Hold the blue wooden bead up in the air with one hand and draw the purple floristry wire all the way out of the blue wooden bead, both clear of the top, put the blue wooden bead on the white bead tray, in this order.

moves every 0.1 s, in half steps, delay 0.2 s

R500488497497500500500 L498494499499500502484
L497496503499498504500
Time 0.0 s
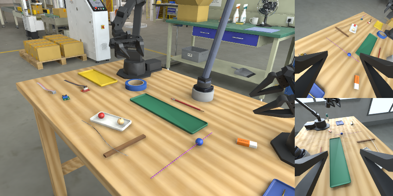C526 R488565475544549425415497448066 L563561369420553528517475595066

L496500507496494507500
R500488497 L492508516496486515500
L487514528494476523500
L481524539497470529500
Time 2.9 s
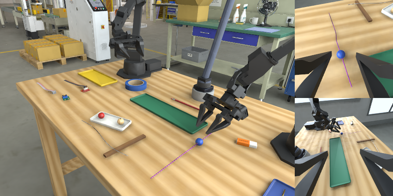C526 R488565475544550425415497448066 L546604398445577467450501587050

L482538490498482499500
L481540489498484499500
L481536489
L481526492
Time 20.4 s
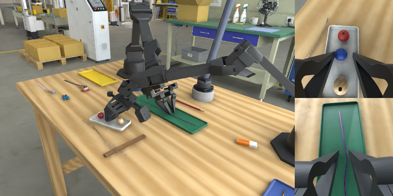C526 R525612444535584458426497433020 L463612430451583527539493592036

R492368494476500491500 L495352496508502525500
R484350510476500488500 L509324486510500529500
R471350528479500488500 L528314476510498529500
R460364545482500487500 L545328467509498526500
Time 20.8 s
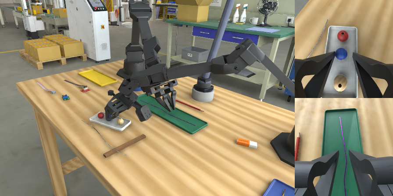C526 R524607443536582456426496432020 L464609430450582528540493591036

R455382551486502488500 L556350464510498522500
R460406545488502490500 L551376467
R469426534 L539398475507498516500
R481446520491502495500 L523418485504498514500
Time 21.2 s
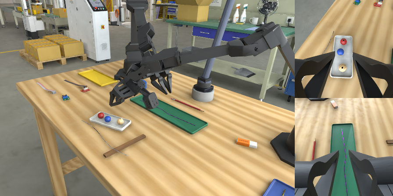C526 R520591449541577451426496432020 L470592427444577531541493591036

L511430491
R495464506
R497466503
hold
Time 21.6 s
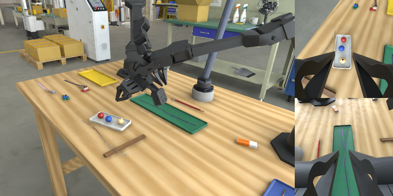C526 R516586453542575449426496433020 L475587424442575532541492591036

hold
hold
hold
hold
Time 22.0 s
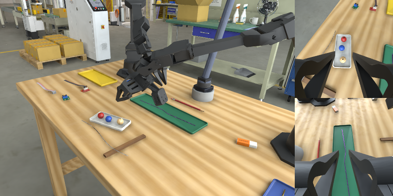C526 R516586453542575449426497433020 L475587424443575532540492591036

hold
hold
hold
hold
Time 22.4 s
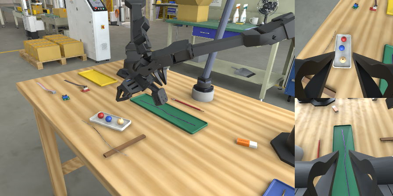C526 R516586453542575449426497433020 L475587424443575532540492591036

hold
hold
hold
hold
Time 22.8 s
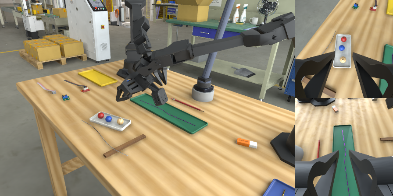C526 R516586453542575449426497433020 L475587424443575532540492591036

done
